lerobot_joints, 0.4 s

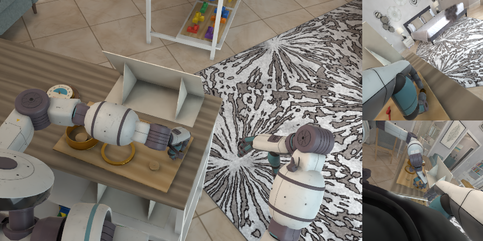R joints 16 74 70 94 110 -115 -43, 418 -698 1083, 0 1 -100, 64 77 1, 119, tips 21 -14 152, 30 130 154, 6 130 154. L joints 130 -11 -93 92 55 -76 79, 598 -432 873, 4 -2 -100, -86 50 -5, 3, tips 24 -39 133, 27 -72 135, 8 -54 93. Torso joints 278. Base. Camera -320 -405 2143, 65 -2 -76, 4 -100 6
{"right_j1.pos": 15.7, "right_j2.pos": 73.9, "right_j3.pos": 69.6, "right_j4.pos": 93.7, "right_j5.pos": 110.1, "right_j6.pos": -115.3, "right_j7.pos": -43.2, "right_grip.pos": 100, "right_thumb_x.pos": 21.4, "right_thumb_y.pos": -13.7, "right_thumb_z.pos": 151.9, "right_index_x.pos": 29.9, "right_index_y.pos": 129.7, "right_index_z.pos": 153.6, "right_middle_x.pos": 5.8, "right_middle_y.pos": 130.3, "right_middle_z.pos": 154.5, "left_j1.pos": 130.2, "left_j2.pos": -10.6, "left_j3.pos": -92.9, "left_j4.pos": 92.4, "left_j5.pos": 54.7, "left_j6.pos": -75.9, "left_j7.pos": 78.7, "left_grip.pos": 3, "left_thumb_x.pos": 24.1, "left_thumb_y.pos": -39.5, "left_thumb_z.pos": 133.1, "left_index_x.pos": 27.0, "left_index_y.pos": -72.4, "left_index_z.pos": 135.3, "left_middle_x.pos": 8.5, "left_middle_y.pos": -54.1, "left_middle_z.pos": 92.8, "t1.pos": 277.9, "forward.pos": 0.0, "left.pos": 0.0, "turn_left.pos": 0.0}

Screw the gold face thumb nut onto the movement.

{"right_j1.pos": 15.7, "right_j2.pos": 73.9, "right_j3.pos": 69.6, "right_j4.pos": 93.7, "right_j5.pos": 110.1, "right_j6.pos": -115.3, "right_j7.pos": -43.2, "right_grip.pos": 100, "right_thumb_x.pos": 21.2, "right_thumb_y.pos": -13.5, "right_thumb_z.pos": 151.9, "right_index_x.pos": 30.0, "right_index_y.pos": 129.5, "right_index_z.pos": 153.6, "right_middle_x.pos": 5.7, "right_middle_y.pos": 130.2, "right_middle_z.pos": 154.5, "left_j1.pos": 130.8, "left_j2.pos": -10.5, "left_j3.pos": -91.9, "left_j4.pos": 92.4, "left_j5.pos": 55.5, "left_j6.pos": -76.6, "left_j7.pos": 78.1, "left_grip.pos": 0, "left_thumb_x.pos": 25.1, "left_thumb_y.pos": -44.5, "left_thumb_z.pos": 131.9, "left_index_x.pos": 27.9, "left_index_y.pos": -67.4, "left_index_z.pos": 133.4, "left_middle_x.pos": 8.5, "left_middle_y.pos": -54.2, "left_middle_z.pos": 85.7, "t1.pos": 277.9, "forward.pos": 0.0, "left.pos": 0.0, "turn_left.pos": 0.0}
